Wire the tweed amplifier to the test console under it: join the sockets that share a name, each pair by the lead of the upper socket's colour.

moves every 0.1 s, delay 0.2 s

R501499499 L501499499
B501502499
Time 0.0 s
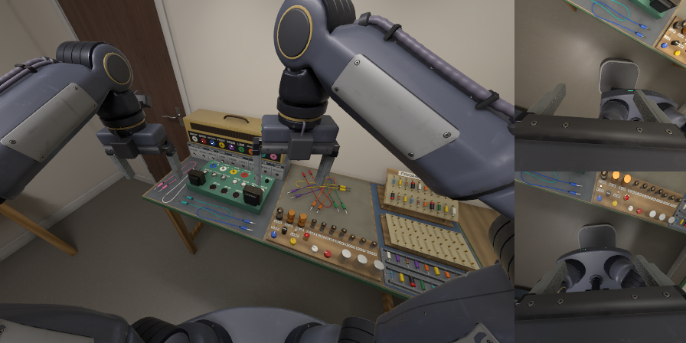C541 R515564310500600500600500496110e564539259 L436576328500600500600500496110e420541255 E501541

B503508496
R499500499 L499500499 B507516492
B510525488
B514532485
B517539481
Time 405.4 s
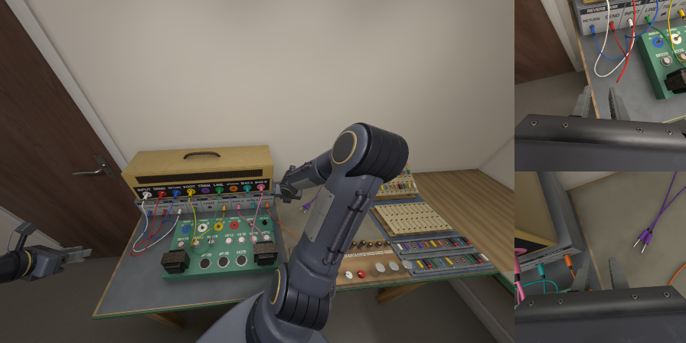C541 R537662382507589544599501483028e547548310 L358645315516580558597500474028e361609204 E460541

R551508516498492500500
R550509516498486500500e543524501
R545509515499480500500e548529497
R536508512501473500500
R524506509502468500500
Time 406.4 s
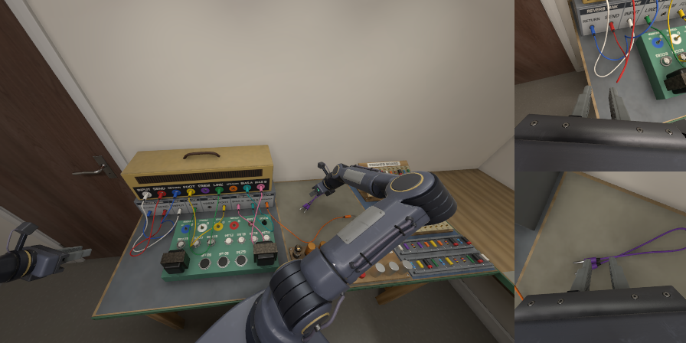C541 R572670395474590536581500558028e586575307 L358644315516580558597500474028e361609204 E460541

R493503498502466502500
R492502497502466503500
R493502496501466503500e503531518
R494502495501466503500
R494503496500467503500
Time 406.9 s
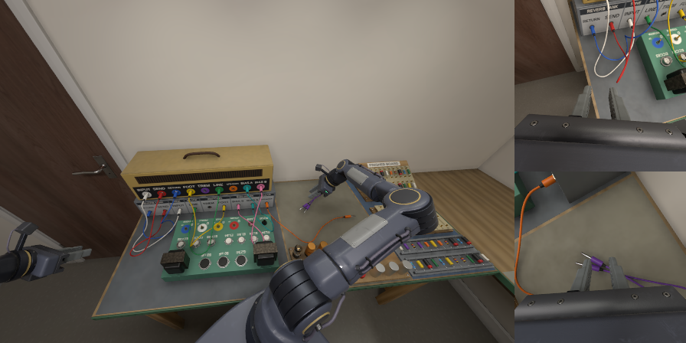C541 R568672394453587515529500596028e594592311 L358644315516580558597500474028e361609204 E460541

R494502496500466503500
R495503495500467503500
R497507495499468503500
R498511496499471502500
R499514497500480501500
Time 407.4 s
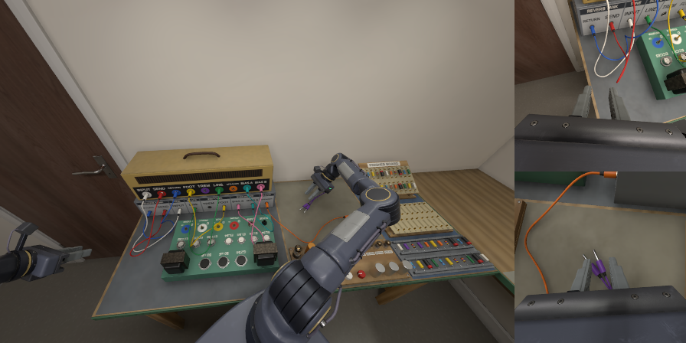C541 R566674393448584482467499594028e589606325 L358644315516580558597500474028e361609204 E460541

R500515497500489500500
R501509498
hold
hold
hold
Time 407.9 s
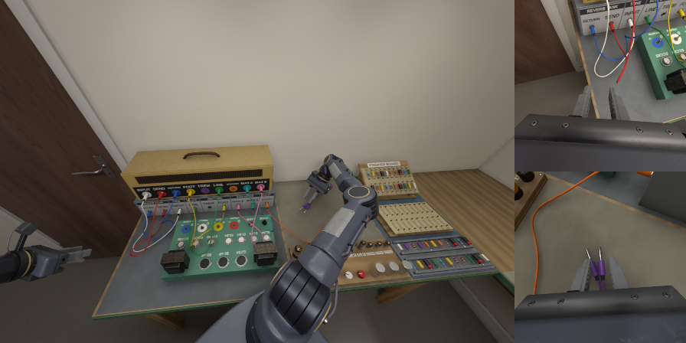C541 R565680392453583469444500583028e583613334 L358644315516580558597500474028e361609203 E460541

hold
hold
R499498499
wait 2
R494503495500499500490
R489507490499498501500
R486511488499498502500e506507495
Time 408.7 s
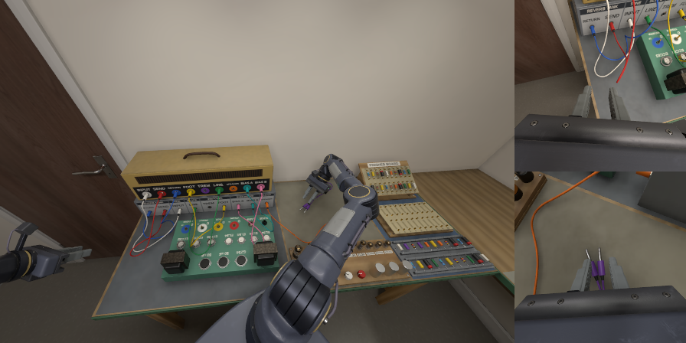C541 R565680392453583469444500583028e583613334 L358644315516580558597500474028e361609204 E460541

R487513489499498502500
R491515492
R496516496
R499514498
R501510500500500500508
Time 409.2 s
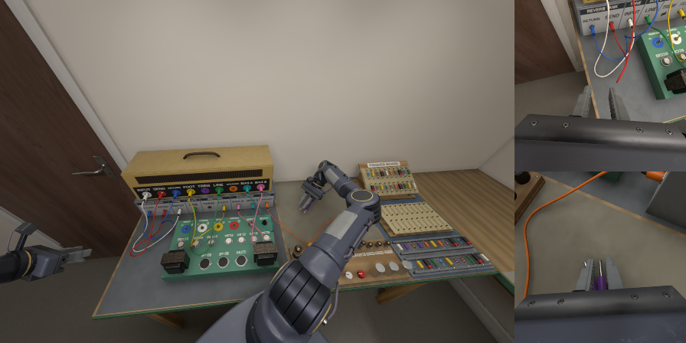C541 R559687387452581466441500581018e585616332 L358645315516580558597500474028e361609204 E460541

R505505503
R509501506
R512499507
R513499508
R512499509
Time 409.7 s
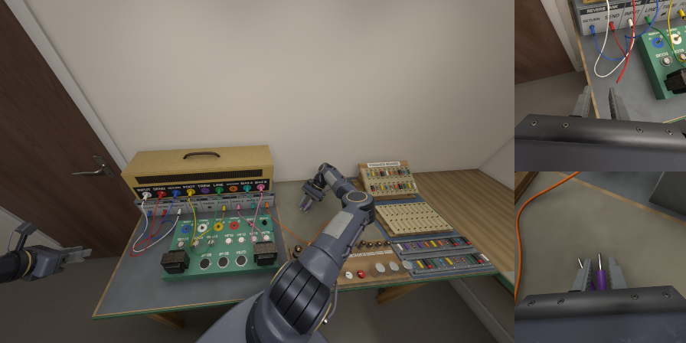C541 R561691389452581466442500581026e584620334 L358645315516580558597500474028e361609204 E460541

R511499508
hold
R502500500
hold
hold
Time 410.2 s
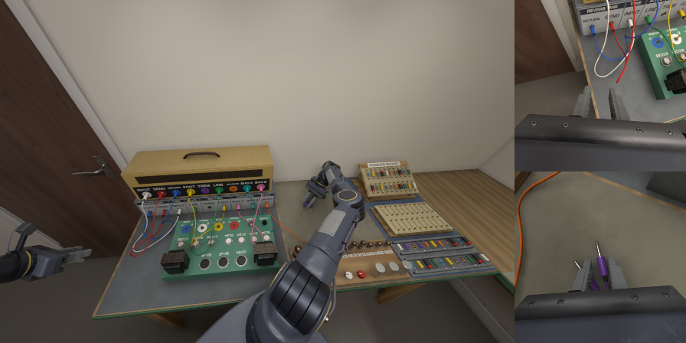C541 R566691393452581466441500581026e579623339 L358645315516580558597500474028e361609203 E460541

R501500501
R502502502501500500474
R501502501
hold
hold
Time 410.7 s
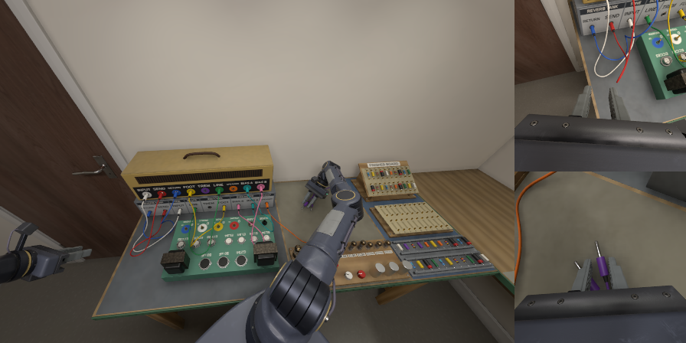C541 R567692394452581466441499581026e578624340 L358645315516580558597500474028e361609204 E460541

hold
hold
R499499501
R500490500
R500476500500501500500
